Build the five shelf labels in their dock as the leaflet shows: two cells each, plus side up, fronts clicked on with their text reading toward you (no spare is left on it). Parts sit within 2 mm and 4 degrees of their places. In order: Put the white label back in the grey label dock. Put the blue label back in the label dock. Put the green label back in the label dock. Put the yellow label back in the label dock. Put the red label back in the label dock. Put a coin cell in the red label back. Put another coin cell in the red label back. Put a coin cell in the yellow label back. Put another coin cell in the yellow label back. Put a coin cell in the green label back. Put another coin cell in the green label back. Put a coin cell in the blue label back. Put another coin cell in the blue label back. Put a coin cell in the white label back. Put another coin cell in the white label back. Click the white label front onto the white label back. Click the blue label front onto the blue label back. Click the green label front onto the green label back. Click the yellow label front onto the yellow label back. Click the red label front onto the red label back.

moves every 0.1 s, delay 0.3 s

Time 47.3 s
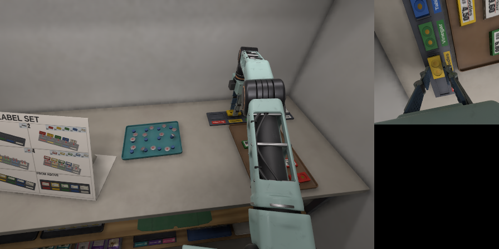C544 R565643430500600500511500401035e549562344

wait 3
R501502499
R501505499
R500505499
R500505500
R500504501
R500504500
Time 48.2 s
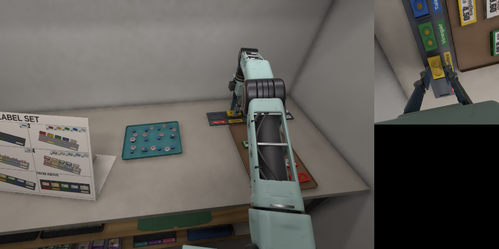C544 R565644429500600500511500401035e549562344

R500502500
R500502500
hold
hold
hold
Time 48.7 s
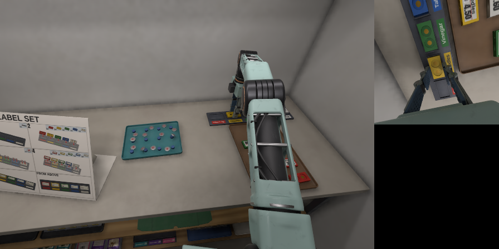C544 R565646429500600500511500401035e549562344

R500500500500500500510
R500500500500500500507
hold
hold
R500494499
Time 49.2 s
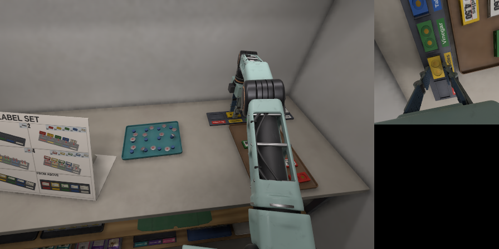C544 R565647429500600500511500401040e549562344

R501484499
R505477491
R513477476
R519482463
R522490457500499500500
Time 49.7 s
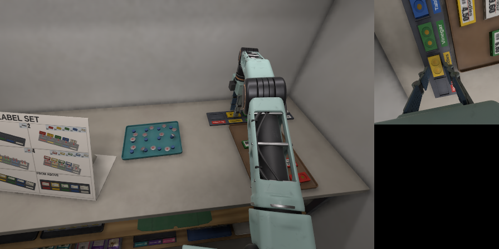C544 R566642429500600500511500401042e549561343

R523496455e509458472
R523499454499499500500e511465473
R523500454499498500500
R524500454
R524500455499499500500
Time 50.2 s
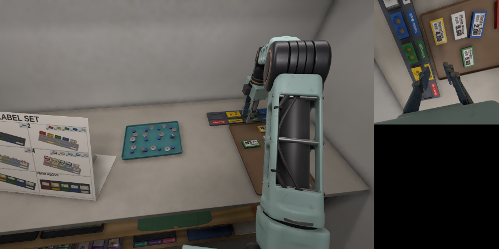C544 R577635408500600501512501401042e552535330

R524500454499499500500
R523500455499499500500
R523500455499499500500
R523500455499499500500
R524500454499498500500
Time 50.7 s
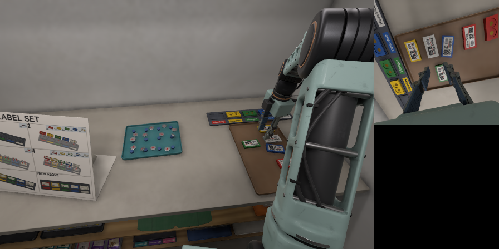C544 R589636382500600501515501401042e556520316

R523500455
R523500455499499500500
R523502456
R523505457499499499500
R519510464
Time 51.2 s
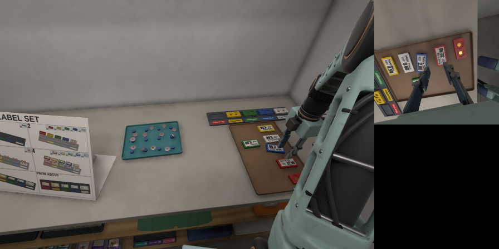C544 R602636357500600501518501402042e560512302

R512515476
R506516488
R502512496
R500506499
R500502500
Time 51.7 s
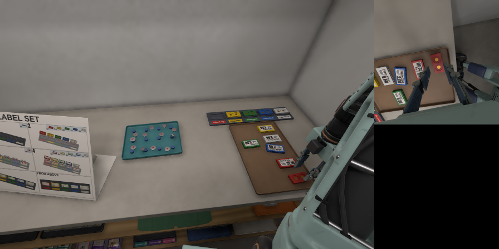C544 R611641339500600500519500402042e565509295

hold
hold
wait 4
R500504500
R500508500500499501500
R500510500
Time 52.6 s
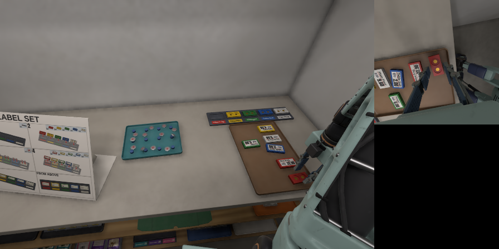C544 R612643338501600500519500402042e566510296

R500508501500500500500
R499506500
R500504500
R501502500
R500501500
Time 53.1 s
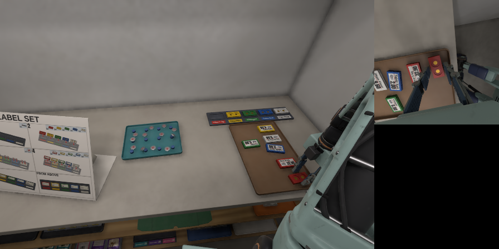C544 R611647339500600500519500402042e568512298

hold
R500500500
R500500500500500500488
hold
R500500500
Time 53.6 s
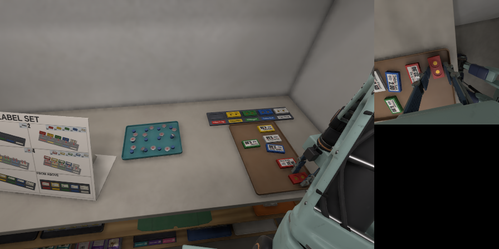C544 R611648338500600500519500402042e568512299

hold
hold
R500500500500500500493
R500500500500500500504
hold
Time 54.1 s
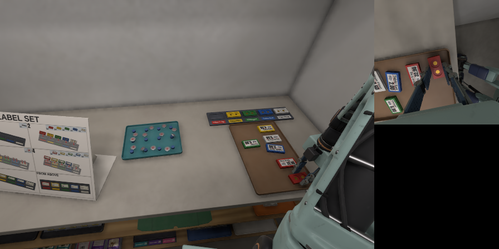C544 R611648338500600500519500402035e568512299

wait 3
R500488501
R497476504
R487471516
R477476529500501500500
R470485540
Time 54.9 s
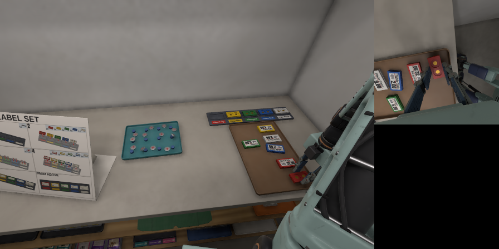C544 R611645339500600500519500402035e567512298

R466494543500501500500
R466499543500501500500
R466500544
R466500544501502501500
R466500544
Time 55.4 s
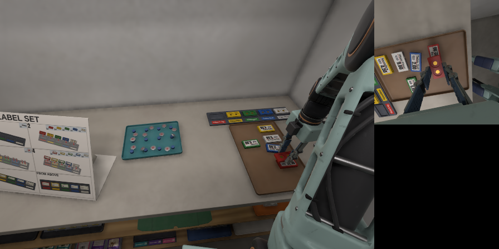C544 R597636357500600500518500402035e559510300

R466500543501501500500
R466500543500501500500
R466500543500502500500
R466501544
R466500543501501500500
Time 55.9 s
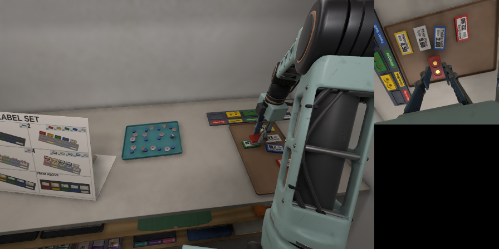C544 R579636381500600499515499401035e552516312

R466500544
R467500543501501500500
R466501544501502501500
R466503543
R468506541
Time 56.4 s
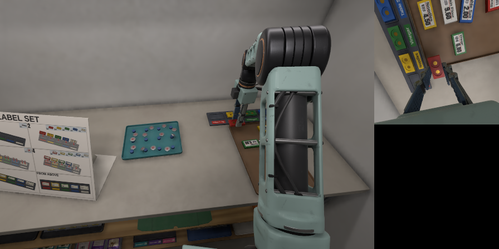C544 R560636406500600499513499401035e545528326

R476513532
R486518519501501500500
R494515509
R499509503
hold
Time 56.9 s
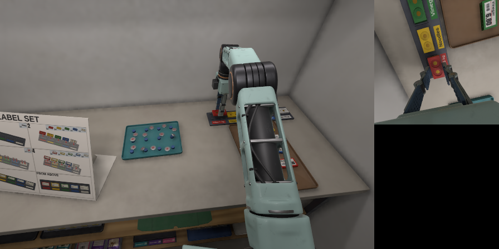C544 R545640425500600499511499401035e539550340

hold
R500499500
hold
hold
hold
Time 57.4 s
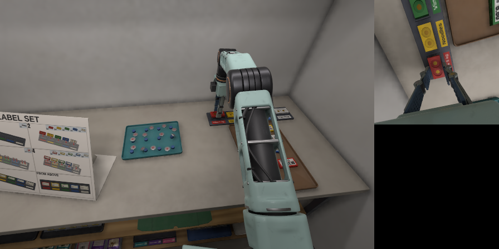C544 R544643427500600500511500401035e538554342

hold
R500503501
R499505501500500499500
R499506500
R500504500
R500504500
R500503500
R500503500
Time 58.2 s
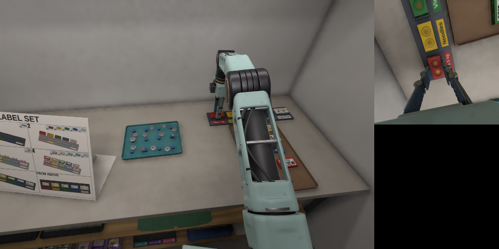C544 R543645427501600500511500401035e537555342

R500502500
hold
hold
R500501500500500500510
R500501500500500500507
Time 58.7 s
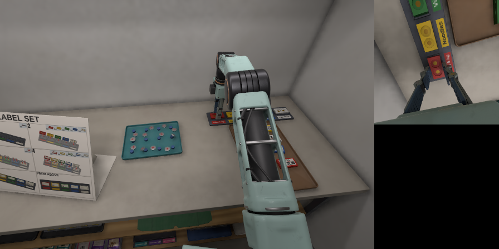C544 R543647427501600500511500401035e537555342

hold
hold
R500498500
R499488500500499500500
R495478499500496500489
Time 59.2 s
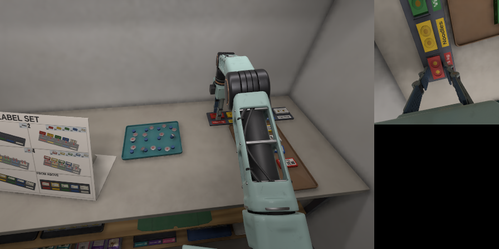C544 R543647427500600500511500401042e537555342

R480475494500490500500
R465479489500484500500
R454486486500478500500
R452494484500474500500
R450499484500471500500
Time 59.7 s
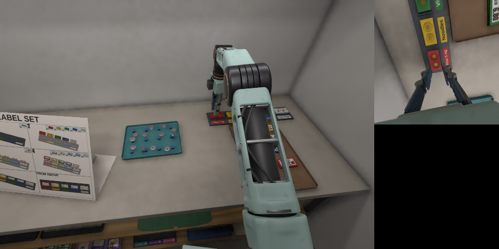C544 R537638425500600500521500402031e536551340

R450500484499470500500
R449500484499467500500
R449500484500466500500e487494494
R450500484500465500500
R451500485500465500500
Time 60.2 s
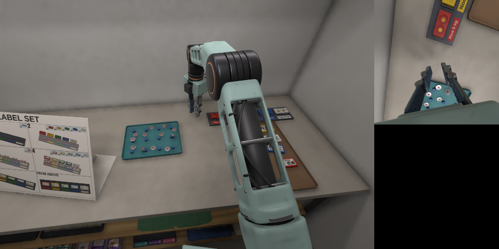C544 R510636417500600500568500427031e525541334

R449500485499465500500
R450500484499465501500
R450501484500466501500
R450500484500467500500
R450500484500470500500
